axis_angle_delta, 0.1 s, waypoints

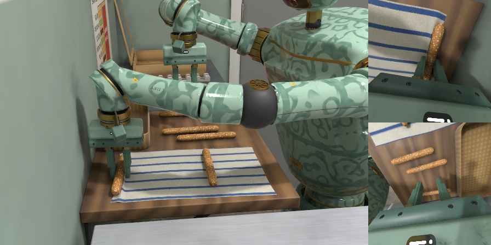R 458 -124 125, 0 1 -100, 96 -29 0, 35. L 685 58 15, 0 -1 -100, 94 -33 0, 21. Base. Camera 810 809 448, -32 -86 -39, -93 36 -2

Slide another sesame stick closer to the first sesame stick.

right position: 0.0 0.0 0.0
left position: 0.0 0.0 2.0; rotation: 0.19 -0.21 0.96 0.6; gripper: 1.5
base: 0.0 0.0 0.0
